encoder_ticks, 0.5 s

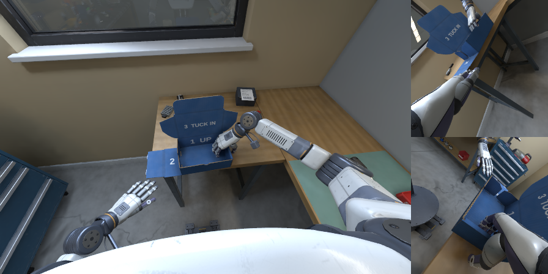R joints 40 39 -54 90 81 -72 -60, 492 -153 881, 1 -8 -100, -7 99 -8, 61, tips 15 9 124, 21 86 125, 4 84 125, -13 85 121, -28 87 109. L joints -43 24 8 125 52 -39 -51, 305 248 831, 27 -1 -96, -74 64 -21, 29, tips 56 -104 74, 27 -143 97, 4 -153 102, -17 -145 97, -40 -123 85. Torso joints 798. Base. Head -7 52. Camera 121 -9 1503, 61 -7 -79, -12 -99 0
2504,2496,1436,3076,2970,1233,1370,61,15,9,124,21,86,125,4,84,125,-13,85,121,-28,87,109,1564,2318,2135,3475,2634,1603,1470,29,56,-104,74,27,-143,97,4,-153,102,-17,-145,97,-40,-123,85,798,0,0,2048,1972,2640

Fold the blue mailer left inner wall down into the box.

2504,2489,1425,3065,2955,1232,1373,64,15,9,124,21,88,126,3,87,127,-13,85,121,-28,87,109,1614,2241,2101,3417,2514,1656,1429,29,55,-104,74,27,-143,97,4,-153,102,-18,-144,98,-40,-123,84,797,0,0,2048,1972,2640
